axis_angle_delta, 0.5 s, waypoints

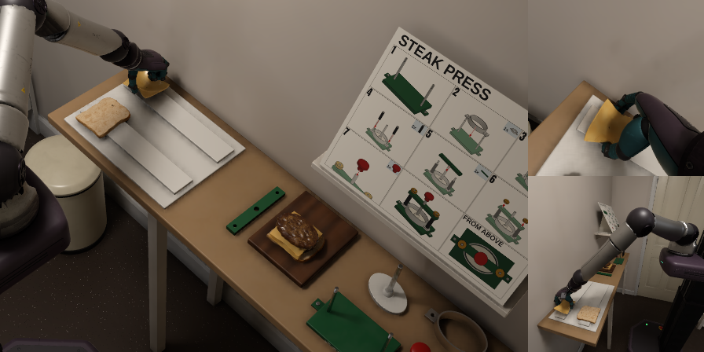R 655 305 889, 1 0 -100, 100 2 1, 65, tips 15 8 124, 24 87 125, 7 89 125, -10 40 63, -22 39 57. Camera -261 -791 2327, 50 37 -78, 69 -72 11

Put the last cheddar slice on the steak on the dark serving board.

position: 0.0 0.0 1.7; rotation: -0.90 -0.42 0.10 0.4; gripper: 6.4; thumb: 0.0 0.0 0.0; index: 0.0 -0.1 0.0; middle: 0.0 0.1 0.0; ring: 0.0 0.0 0.0; little: 0.1 0.0 0.1
